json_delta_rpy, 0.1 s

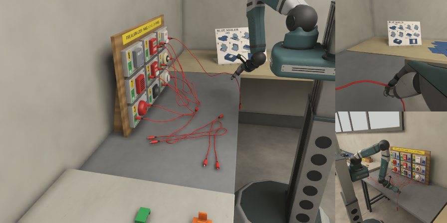R 355 -305 903, 63 0 -78, -3 -100 -3, 0, tips 14 42 125, 17 51 126, 7 45 63. Base. Camera 155 1236 1442, 34 -83 -45, -93 -36 -4

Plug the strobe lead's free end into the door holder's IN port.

{"arm": {"position": {"x": 5.2, "y": 0.7, "z": 12.5}, "rotation": {"roll": 0.0, "pitch": 0.1, "yaw": 0.7}}}
